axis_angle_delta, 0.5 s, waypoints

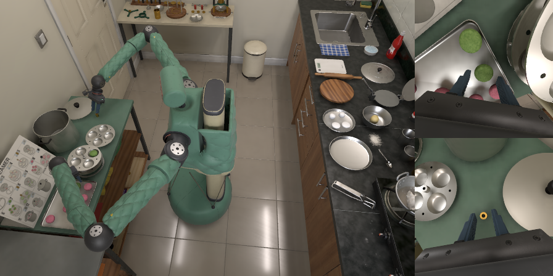R 715 -191 835, 25 44 -86, 87 -50 0, 34. L 657 368 827, 0 0 -100, -71 -71 0, 58. Base. Camera -198 1069 2274, 7 -60 -80, -100 -9 -2

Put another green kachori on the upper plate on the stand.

right position: 0.0 0.0 0.0; rotation: 0.45 0.18 0.88 0.1
left position: 0.1 -0.2 -2.0; rotation: 0.95 0.32 -0.01 0.5; gripper: 5.4
base: 0.0 0.0 0.0
